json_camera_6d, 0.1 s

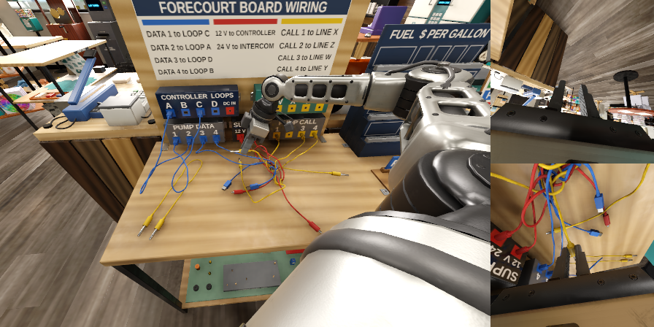R -1 -50 581, -38 67 63, -1 68 -73, 12. L -512 156 169, -41 22 88, -77 44 -47, 27. Base. Head -40 43. Camera 472, 0 -73 -68
{"right": {"position": [-0.001, -0.050, 0.581], "rotation": [0.926, 0.283, 0.252, -0.010, 0.682, -0.731], "gripper": 0.012}, "left": {"position": [-0.512, 0.156, 0.169], "rotation": [0.489, 0.872, 0.011, -0.768, 0.436, -0.468], "gripper": 0.027}, "base": [0.000, 0.000, 0.000], "head": [-0.696, 0.751]}

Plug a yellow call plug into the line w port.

{"right": {"position": [0.013, -0.073, 0.566], "rotation": [0.909, 0.387, 0.153, -0.165, 0.672, -0.722], "gripper": 0.000}, "left": {"position": [-0.512, 0.156, 0.169], "rotation": [0.489, 0.872, 0.011, -0.768, 0.436, -0.469], "gripper": 0.027}, "base": [0.000, 0.000, 0.000], "head": [-0.694, 0.751]}
